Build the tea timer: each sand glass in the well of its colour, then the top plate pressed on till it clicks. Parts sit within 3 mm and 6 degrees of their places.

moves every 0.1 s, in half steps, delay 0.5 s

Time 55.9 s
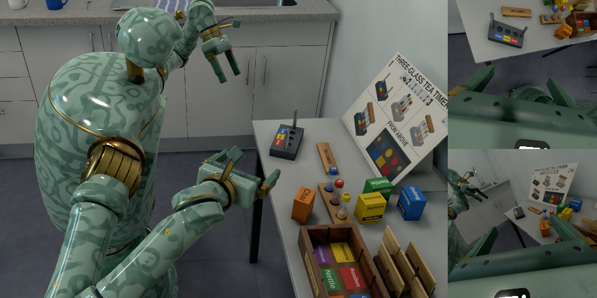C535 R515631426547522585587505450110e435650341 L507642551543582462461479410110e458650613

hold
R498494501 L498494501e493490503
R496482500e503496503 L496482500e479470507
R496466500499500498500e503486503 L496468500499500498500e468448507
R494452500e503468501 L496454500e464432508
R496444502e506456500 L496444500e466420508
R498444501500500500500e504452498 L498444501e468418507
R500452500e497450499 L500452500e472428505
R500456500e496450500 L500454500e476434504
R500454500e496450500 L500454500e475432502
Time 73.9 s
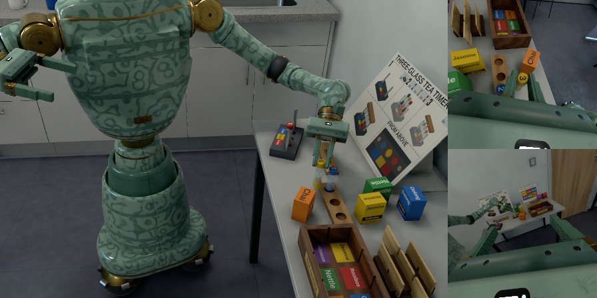C535 R415600455597522489487505401110e306620496 L568671478476564427405501532022e549647582

L509488609500516500500e481476562
L506490608502516499500e479478559
L498496605502514499500
L473504585501510502500
L450512562501506502500
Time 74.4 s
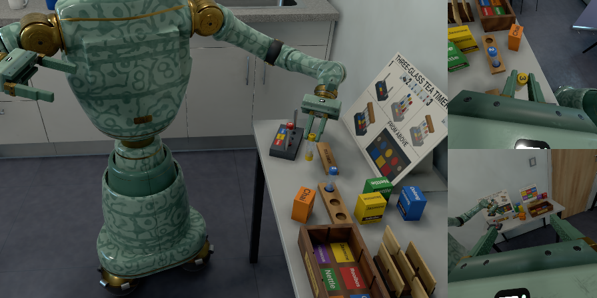C535 R415600455597522489487505401110e306620496 L566668506467564431410501544022e546642605

L451514538
L465510519
L482506508
hold
hold
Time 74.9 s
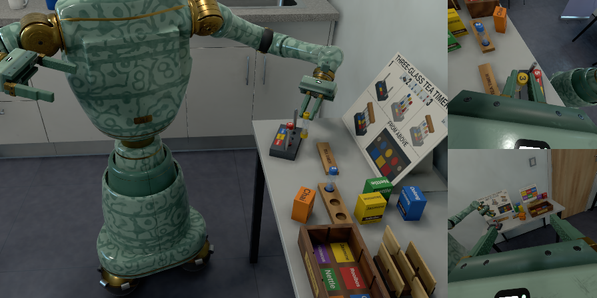C535 R415600455597522489487505401110e306620496 L565667533459565436416501555022e538638621

hold
L500508500
L499516498
L499520498497500499500
L500520500
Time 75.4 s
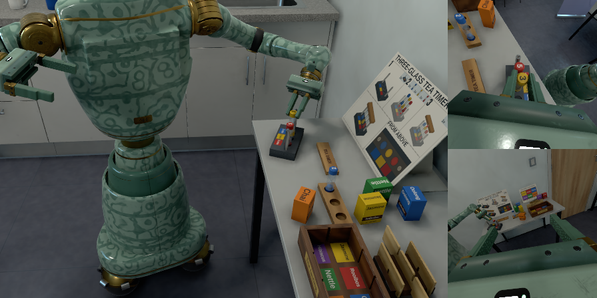C535 R415600455597522489487505401110e306620496 L557669538458565437417501556022e532640627

L498518501500500500500
L500516500500500500514
L502510499500500500500
hold
hold
L499496503
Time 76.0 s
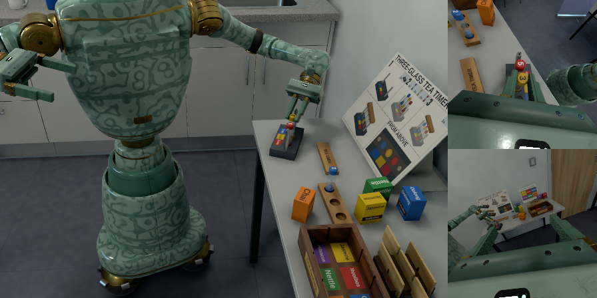C535 R415600455597522489487505401110e306620496 L557673538458564436417502556022e531641626

L502484504
L503470503
L509452496500498500500
L515444483500496500514
L525468451502490499500e530502468
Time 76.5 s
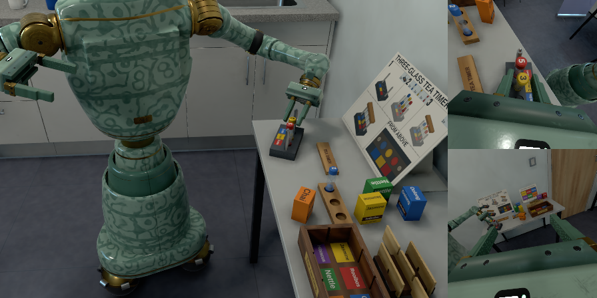C535 R415600455597522489487505401110e306620496 L557675538458564436417501556036e531642626

L534498421502484499500
L538512404502480499500
L536510400502478499500
L536506400500476500500
L536502400499476498500e532512430
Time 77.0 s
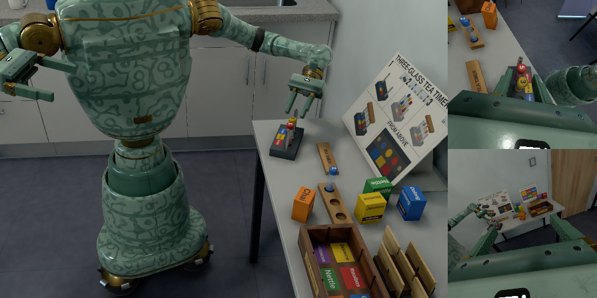C535 R415600455597522489487505401110e306620496 L559666537459564436416501555050e533639626

L536502400501476497500e527512426
L534502401501476497500
L532502406501478497500
L528504417501480497500
L520504440499484498500
